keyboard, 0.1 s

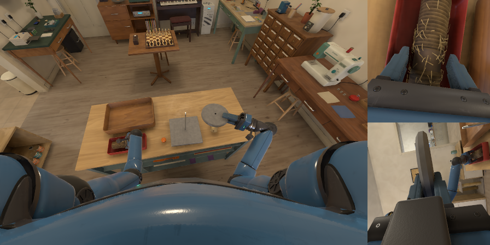R 217 552 360, -94 0 33, 0 100 0, 22. L -443 912 355, -59 80 6, -17 -21 96, 69. Base. Camera 961, 0 86 51, 100 0 0

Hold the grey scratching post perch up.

R> x22 L> d2 r16 s3
